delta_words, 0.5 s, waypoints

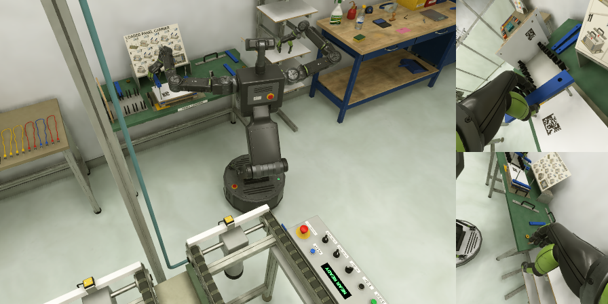R 384 1273 2174, -1 100 1, -97 -1 24, 51, tips 15 14 124, 21 79 125, 4 80 125, -13 80 121, -28 82 110. L -539 1398 2044, -1 100 0, 92 1 39, 24, tips 15 -29 123, 21 -69 125, 4 -69 125, -13 -68 122, -28 -68 110. Base. Camera 2442, -1 73 68, 100 1 0

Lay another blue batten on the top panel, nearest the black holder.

R right 0 tipaway 0 close 1t500500500i500501500m500500501r500500500l500500500 L down 11 away 1 tipright 1 close 15t500472489i500518494m500508498r501506498l500500500 B500500500
